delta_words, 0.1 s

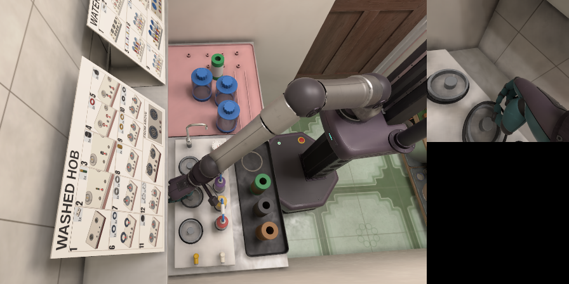R -93 1006 180, -6 99 -8, -93 -9 -35, 0, tips 17 37 107, 19 52 107, 6 45 64, -10 42 57, -22 42 52. Base. Camera 1881, 3 92 38, 100 -3 0

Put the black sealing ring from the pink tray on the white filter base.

R down 3 ccw 1 tipright 1t500505497i500496498m500500500r500500500l500500500 B500500500
